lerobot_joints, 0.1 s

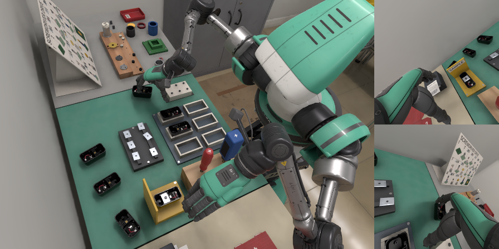R joints 151 68 -118 129 70 -97 102, 519 -289 859, 0 -1 -100, 68 -73 1, 93, tips 15 -7 124, 24 101 125, 6 101 125, -10 40 66, -22 39 60. L joints 98 39 -34 110 58 -117 44, 570 189 1003, 0 1 -100, -100 -1 0, 96, tips 15 12 123, 21 -106 124, 4 -106 125, -13 -107 122, -28 -104 102. Torso joints 89. Base. Camera 775 337 1584, -35 -49 -80, -89 45 11
{"right_j1.pos": 150.9, "right_j2.pos": 68.1, "right_j3.pos": -118.1, "right_j4.pos": 129.1, "right_j5.pos": 70.0, "right_j6.pos": -97.4, "right_j7.pos": 102.5, "right_grip.pos": 97, "right_thumb_x.pos": 14.6, "right_thumb_y.pos": -7.3, "right_thumb_z.pos": 124.3, "right_index_x.pos": 24.0, "right_index_y.pos": 100.8, "right_index_z.pos": 125.4, "right_middle_x.pos": 6.5, "right_middle_y.pos": 101.1, "right_middle_z.pos": 125.5, "right_ring_x.pos": -9.8, "right_ring_y.pos": 40.2, "right_ring_z.pos": 65.8, "right_little_x.pos": -21.6, "right_little_y.pos": 38.7, "right_little_z.pos": 59.6, "left_j1.pos": 98.5, "left_j2.pos": 39.3, "left_j3.pos": -34.1, "left_j4.pos": 110.0, "left_j5.pos": 57.9, "left_j6.pos": -117.0, "left_j7.pos": 44.0, "left_grip.pos": 100, "left_thumb_x.pos": 15.1, "left_thumb_y.pos": 12.0, "left_thumb_z.pos": 123.1, "left_index_x.pos": 21.1, "left_index_y.pos": -105.7, "left_index_z.pos": 124.2, "left_middle_x.pos": 4.0, "left_middle_y.pos": -106.2, "left_middle_z.pos": 125.3, "left_ring_x.pos": -12.5, "left_ring_y.pos": -106.9, "left_ring_z.pos": 121.5, "left_little_x.pos": -28.1, "left_little_y.pos": -104.4, "left_little_z.pos": 102.2, "t1.pos": 88.8, "forward.pos": 0.0, "left.pos": 0.0, "turn_left.pos": 0.0}

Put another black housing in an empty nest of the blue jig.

{"right_j1.pos": 149.2, "right_j2.pos": 80.5, "right_j3.pos": -115.8, "right_j4.pos": 128.4, "right_j5.pos": 63.9, "right_j6.pos": -89.9, "right_j7.pos": 80.9, "right_grip.pos": 97, "right_thumb_x.pos": 14.7, "right_thumb_y.pos": -7.2, "right_thumb_z.pos": 124.4, "right_index_x.pos": 23.9, "right_index_y.pos": 101.3, "right_index_z.pos": 125.6, "right_middle_x.pos": 6.4, "right_middle_y.pos": 101.2, "right_middle_z.pos": 125.5, "right_ring_x.pos": -9.8, "right_ring_y.pos": 39.6, "right_ring_z.pos": 65.2, "right_little_x.pos": -21.4, "right_little_y.pos": 38.7, "right_little_z.pos": 59.6, "left_j1.pos": 98.4, "left_j2.pos": 39.3, "left_j3.pos": -34.1, "left_j4.pos": 110.0, "left_j5.pos": 57.9, "left_j6.pos": -116.9, "left_j7.pos": 43.9, "left_grip.pos": 100, "left_thumb_x.pos": 15.1, "left_thumb_y.pos": 12.0, "left_thumb_z.pos": 123.1, "left_index_x.pos": 21.1, "left_index_y.pos": -105.7, "left_index_z.pos": 124.2, "left_middle_x.pos": 4.0, "left_middle_y.pos": -106.2, "left_middle_z.pos": 125.3, "left_ring_x.pos": -12.5, "left_ring_y.pos": -106.9, "left_ring_z.pos": 121.5, "left_little_x.pos": -28.1, "left_little_y.pos": -104.4, "left_little_z.pos": 102.2, "t1.pos": 89.0, "forward.pos": -0.2, "left.pos": 0.1, "turn_left.pos": 0.0}
